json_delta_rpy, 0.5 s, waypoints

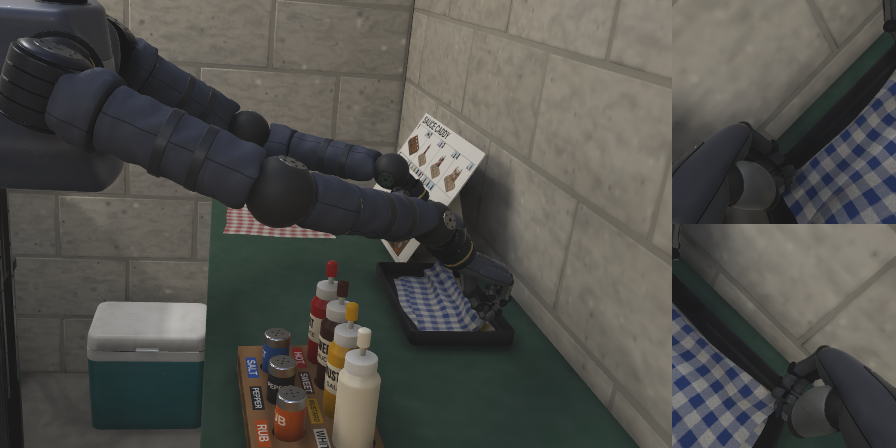R 762 -100 53, 15 3 -99, 96 21 16, 0, tips 15 46 121, 23 56 124, 6 51 123, -11 42 56, -22 42 51. L 759 132 52, 15 -1 -99, -97 20 -15, 0, tips 14 -50 121, 21 -56 125, 4 -53 123, -13 -51 122, -28 -53 109. Base. Camera 300 -1231 605, 15 93 -33, 99 -13 9

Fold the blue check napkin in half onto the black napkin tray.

{"right": {"position": {"x": 17.9, "y": -0.1, "z": -13.8}, "rotation": {"roll": 0.2, "pitch": -0.9, "yaw": -0.1}, "thumb": {"thumb_x": 1.8, "thumb_y": 10.4, "thumb_z": -4.7}, "index": {"index_x": -0.7, "index_y": -6.5, "index_z": -2.1}, "middle": {"middle_x": -0.3, "middle_y": -2.5, "middle_z": -1.7}, "ring": {"ring_x": -0.2, "ring_y": 0.2, "ring_z": -0.3}, "little": {"little_x": 0.6, "little_y": -0.7, "little_z": 0.2}}, "left": {"position": {"x": 17.8, "y": 0.7, "z": -13.4}, "rotation": {"roll": 1.8, "pitch": -1.5, "yaw": 0.4}, "thumb": {"thumb_x": 2.3, "thumb_y": -7.9, "thumb_z": -3.8}, "index": {"index_x": -0.6, "index_y": 9.8, "index_z": -3.7}, "middle": {"middle_x": 0.4, "middle_y": 0.5, "middle_z": -0.5}, "ring": {"ring_x": 0.0, "ring_y": -0.4, "ring_z": 0.0}, "little": {"little_x": 0.1, "little_y": 0.0, "little_z": 0.0}}, "base": {"forward": -0.1, "left": 0.0, "turn_left": 0.0}}
